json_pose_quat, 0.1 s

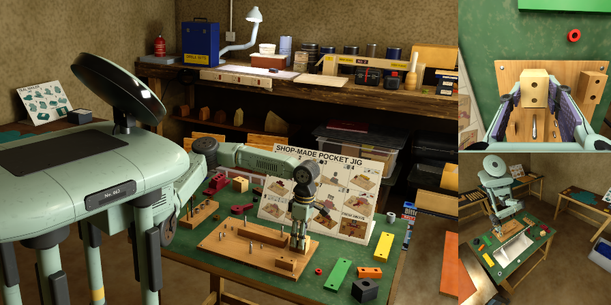R 655 -234 896, 0 0 -100, -97 -25 0, 43. Base. Camera -436 -889 1691, 69 62 -36, 68 -74 2
{"arm": {"position": [0.655, -0.234, 0.896], "rotation": [0.001, -0.792, 0.611, 0.000], "gripper": 0.043}, "base": [0.000, 0.000, 0.000]}

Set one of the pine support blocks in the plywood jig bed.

{"arm": {"position": [0.655, -0.234, 0.895], "gripper": 0.053}}
